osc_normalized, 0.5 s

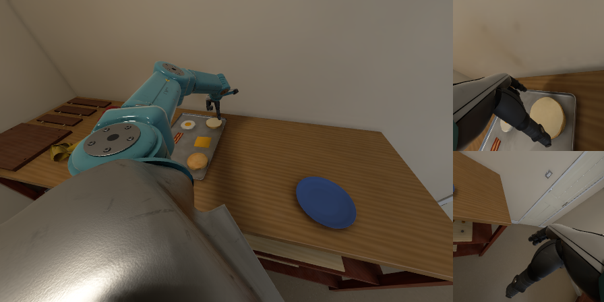R 414 -388 261, 0 0 -100, 100 0 0, 96, tips 15 -12 123, 21 106 124, 4 106 125. L 419 748 78, 0 0 -100, 9 -100 0, 72, tips 15 12 123, 15 -105 124, 6 -44 74. Base. Head 59 46. Camera 98 69 540, 36 60 -72, 86 -52 0

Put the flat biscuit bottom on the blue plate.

[0.000, 0.000, 0.000, 0.000, 0.000, 0.000, -1.00, 0.000, 0.000, 0.000, 0.000, 0.000, 0.000, 0.000, 0.000, 0.000, -0.013, -0.022, -0.209, 0.000, 0.000, 0.000, -0.49, 0.000, 0.000, 0.000, 0.000, 0.000, 0.000, 0.000, 0.000, 0.000, 0.000, 0.000, 0.000, 0.000, 0.000]
